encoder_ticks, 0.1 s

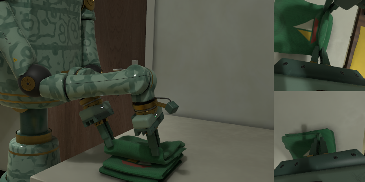R joints 24 -9 -13 76 154 101 -14, 495 -67 874, 20 21 -96, -1 -98 -21, 8. L joints 17 -4 -65 89 19 -107 98, 348 -64 874, 48 2 -88, 0 -100 -3, 8. Torso joints 456. Base. Camera 748 -845 1165, -37 92 -15, 92 38 3
2320,1949,1895,2909,3801,3201,1886,8,2247,2002,1307,3062,2266,831,3165,8,456,0,0,2048

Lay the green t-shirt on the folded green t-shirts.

2315,1946,1917,2908,3805,3195,1868,7,2251,1999,1300,3050,2261,848,3169,7,456,0,0,2048
